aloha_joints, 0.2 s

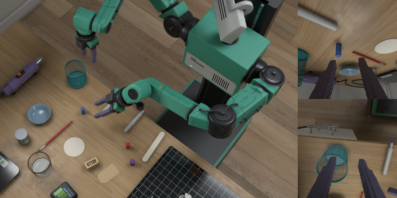R joints 18 124 -10 117 123 -84 17, 356 -406 159, 1 0 -100, 0 100 0, 40. L joints 96 -3 -100 88 66 -48 53, 483 -254 92, 37 -54 -76, 79 61 -5, 40. Torso joints 602. Camera 964 283 1571, -38 -25 -89, -62 78 5
[1.673, -0.057, -1.748, 1.529, 1.158, -0.843, 0.917, 0.50, 0.317, 2.161, -0.183, 2.042, 2.142, -1.461, 0.295, 0.50, 0.602]

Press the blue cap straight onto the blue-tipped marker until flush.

[1.618, -0.161, -1.801, 1.391, 1.073, -0.712, 0.866, 0.50, 0.271, 2.143, -0.157, 2.044, 2.121, -1.437, 0.318, 0.50, 0.603]
